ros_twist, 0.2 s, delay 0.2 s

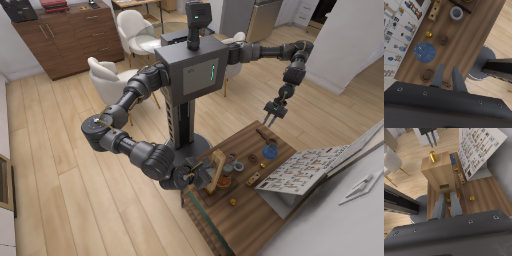R 563 -223 312, -7 80 -60, 100 9 0, 14. L 461 263 205, 11 -36 -93, -94 -33 1, 21. Base. Camera 795 -466 953, -54 34 -77, 52 86 2

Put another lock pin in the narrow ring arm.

right_twist: {linear: {x: 0.000, y: -0.002, z: -0.005}, angular: {x: 0.00, y: 0.00, z: 0.00}}
right_gripper: {position: 0.008}
left_twist: {linear: {x: 0.000, y: 0.000, z: 0.000}, angular: {x: 0.00, y: 0.00, z: 0.00}}
left_gripper: {position: 0.021}
cmd_vel: {linear: {x: 0.000, y: 0.000}, angular: {z: 0.00}}
